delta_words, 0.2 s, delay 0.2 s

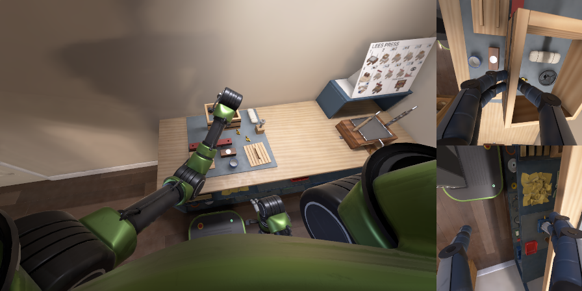R 196 822 61, -4 97 24, -15 -25 96, 126, tips 0 -75 146, 12 74 147, -12 74 147. L 33 624 497, 0 100 0, -16 0 99, 6, tips 0 13 145, 12 -10 146, -12 -10 146. Base. Head -9 60. Camera 1686, 0 87 50, 100 0 0

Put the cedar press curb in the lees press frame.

R right 0t500500500i500500500m500500500 L right 108 up 72 near 69 tipaway 2 close 6t500471483i500523488m500523488 B500500500
